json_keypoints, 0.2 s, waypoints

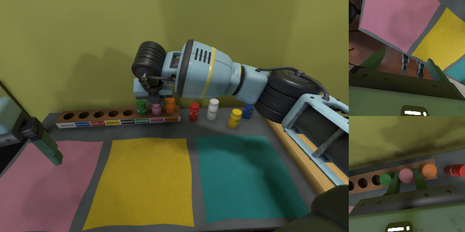R 658 -121 74, 40 -11 -91, -27 -96 0, 33. L 438 176 179, 0 0 -100, 0 -100 0, 110. Base. Head -20 43. Camera 220 -29 424, 69 -25 -68, -35 -94 0
{"right": {"points": [609.9, -106.9, 183.4, 665.4, -95.0, 74.4, 651.2, -146.1, 74.5]}, "left": {"points": [437.6, 176.2, 298.7, 437.7, 111.1, 178.7, 437.6, 241.1, 178.6]}, "base": [0.0, 0.0, 0.000], "head": [-0.352, 0.751]}

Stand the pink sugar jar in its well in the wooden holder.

{"right": {"points": [609.9, -106.9, 177.9, 664.7, -97.8, 69.0, 652.0, -143.3, 69.0]}, "left": {"points": [437.5, 176.2, 298.7, 437.6, 111.2, 178.7, 437.5, 241.2, 178.7]}, "head": [-0.352, 0.753]}
